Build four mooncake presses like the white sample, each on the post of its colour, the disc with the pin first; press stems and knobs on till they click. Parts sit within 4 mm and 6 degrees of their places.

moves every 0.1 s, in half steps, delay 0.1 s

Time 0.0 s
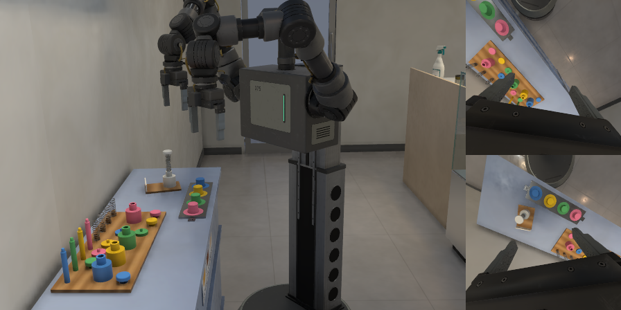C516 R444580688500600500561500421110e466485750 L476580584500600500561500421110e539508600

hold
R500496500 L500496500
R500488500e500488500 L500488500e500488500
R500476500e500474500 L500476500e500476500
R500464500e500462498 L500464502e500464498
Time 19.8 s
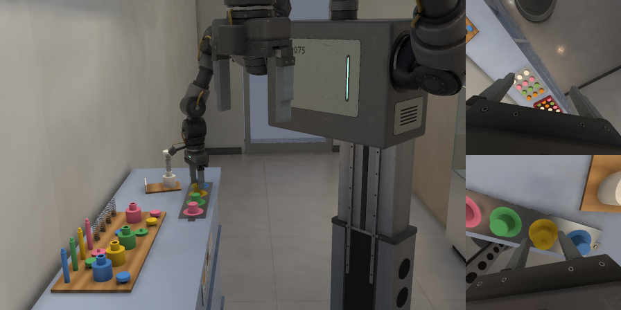C516 R460652685500600500454500589057e484524691 L501534425500600500566500425110e562462446

R463466414e473494490
R448480387e453512483
R442490376e436522474
R443496374
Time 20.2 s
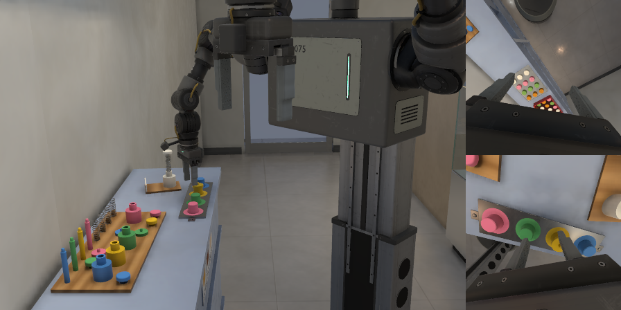C516 R454645671500600500454500589057e480522690 L501534425500600500566500425110e562462446

R443494372
R445496375
R445494373
R445494373
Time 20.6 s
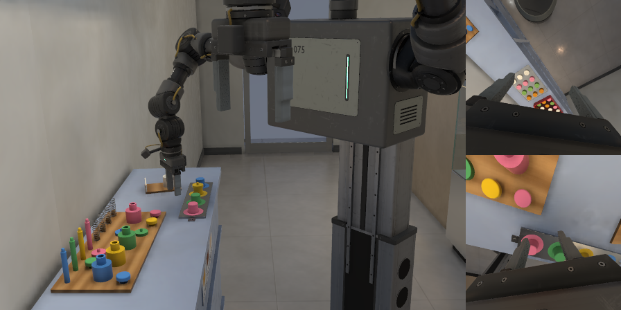C516 R442644644500600500454500589057e462528680 L501534425500600500566500425110e562462446

R443494374
R443494374
R446494377e419516400
R454496396
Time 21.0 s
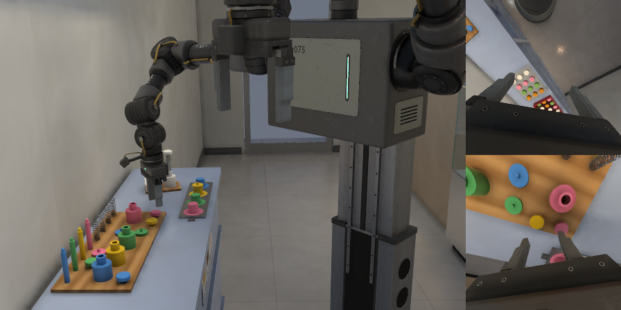C516 R430642618500600500454500589057e443534663 L501534425500600500566500425110e562462446

R462496419
R482498457
R494498485
hold
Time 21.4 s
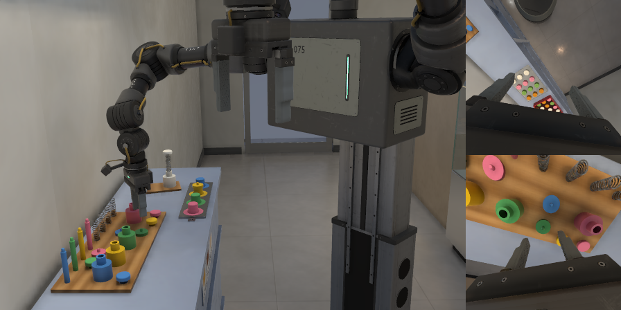C516 R422642601500600500454500589057e433535648 L501534425500600500566500425110e562462446

hold
hold
R500528500
R500558500
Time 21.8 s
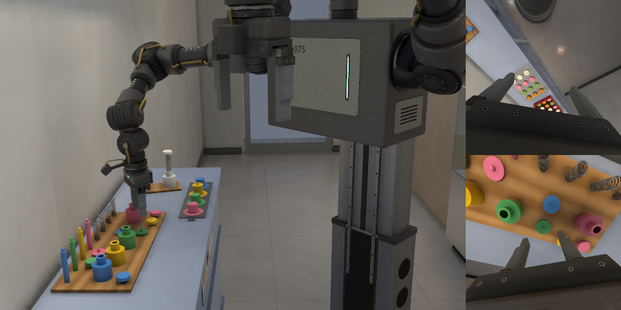C516 R422642601500600500454500589057e433535648 L501534426500600500566500425110e562462446

R500574502
R500570502
R500552502
R500528500
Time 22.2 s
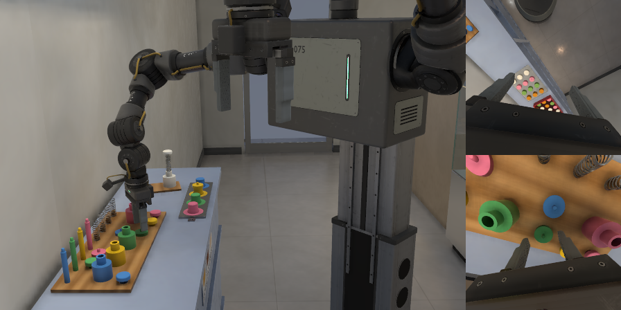C516 R422655601500600500454500589057e431542643 L501534425500600500566500425110e562462446

R502510500
R502502500
hold
R500500500500500500481
